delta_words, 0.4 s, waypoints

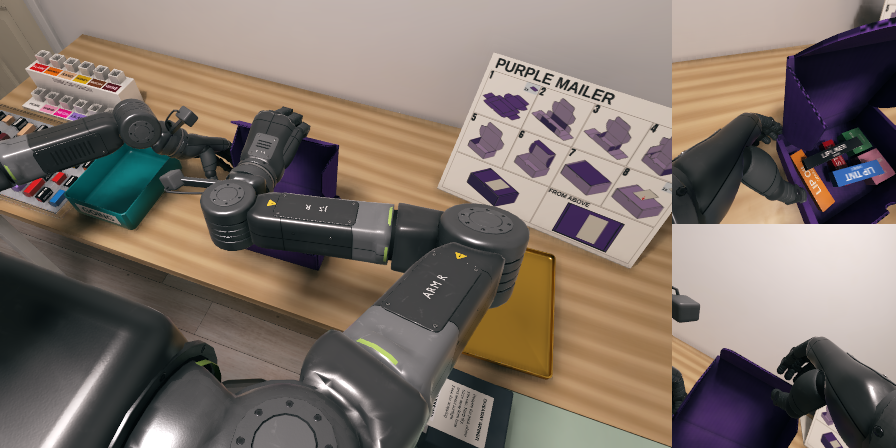R -89 511 522, 14 72 67, 23 -69 69, 22, tips 15 28 124, 21 65 125, 4 64 125, -12 64 122, -27 66 109. L -200 688 572, 45 79 -42, -40 -24 -88, 84, tips 16 3 125, 21 -96 125, 4 -96 125, -12 -97 122, -27 -96 107. Base. Camera 754, 1 83 56, 100 -2 0

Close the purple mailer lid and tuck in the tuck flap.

R left 13 up 5 away 2 tipnear 13 ccw 5 tipleft 11 open 13t500491501i500507501m500509501r500509500l500509500 L left 1 down 9 tipaway 1 close 15t489483501i500500500m500500500r500500500l500499499 B500500500
